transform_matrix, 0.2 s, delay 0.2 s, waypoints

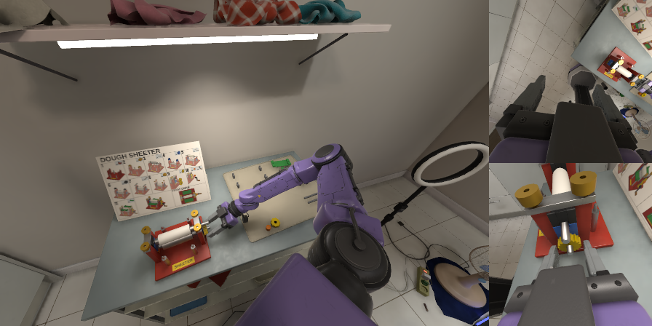R 453 -168 57, 29 81 -50, 94 -34 0, 50. L 550 301 475, 0 0 -100, 0 -100 0, 94. Base. Head -42 42. Camera 112 -56 718, 55 -50 -67, -67 -74 0
right matrix: 0.171 0.942 0.290 0.453 0.472 -0.337 0.814 -0.168 0.865 -0.003 -0.502 0.057; gripper: 0.050
left matrix: 1.000 0.000 0.000 0.550 0.000 -1.000 0.000 0.301 0.000 0.000 -1.000 0.475; gripper: 0.094
base: 0.000 0.000 0.000
head: -0.740 0.732

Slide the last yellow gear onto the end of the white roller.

right matrix: 0.171 0.941 0.291 0.450 0.472 -0.337 0.815 -0.179 0.865 -0.002 -0.502 0.057
left matrix: 1.000 0.000 0.000 0.549 0.000 -1.000 0.000 0.300 0.000 0.000 -1.000 0.475
base: 0.000 0.000 0.001
head: -0.739 0.732
